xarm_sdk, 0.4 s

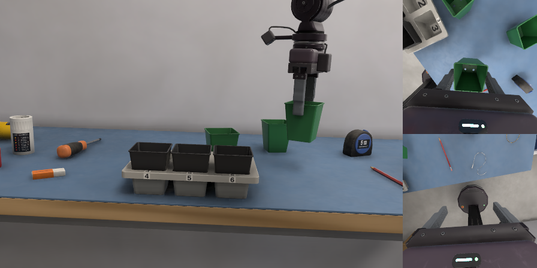R 375 22 343, 0 0 -100, 0 -100 0, 110. L 579 340 145, 0 0 -100, 92 -38 0, 68. Camera -223 453 247, 97 13 -21, 14 -99 3
right.set_servo_cartesian([375.1, 21.7, 342.5, 179.9, 0.1, 0.0])
right.set_gripper_position(850)
left.set_servo_cartesian([579.0, 340.0, 145.3, 179.9, 0.0, 67.4])
left.set_gripper_position(528)

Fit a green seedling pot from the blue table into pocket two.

right.set_servo_cartesian([375.3, 22.1, 342.3, 179.9, 0.1, 0.0])
left.set_servo_cartesian([558.3, 391.3, 171.1, 180.0, 0.1, 50.3])
left.set_gripper_position(497)
